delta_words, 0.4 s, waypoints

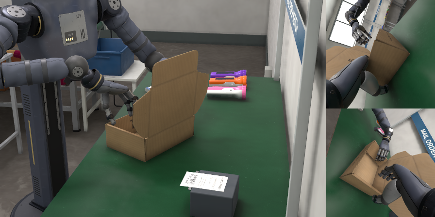R -135 586 1399, 32 92 -21, 70 -8 71, 62, tips 14 8 124, 21 85 126, 4 85 125, -13 86 122, -28 88 109. L 45 691 1563, 15 78 -61, 67 37 64, 59, tips 15 -13 124, 21 -89 125, 4 -84 125, -13 -80 121, -27 -82 109. Base. Camera 1478, 0 37 93, 100 1 0

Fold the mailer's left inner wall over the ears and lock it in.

R right 1 down 1 near 1 tipaway 0 open 1t500500500i500500500m500500500r500500500 L left 5 down 13 near 6 tipaway 0 close 5t500500500i500508500m500502500r500500500l500500500 B500500500
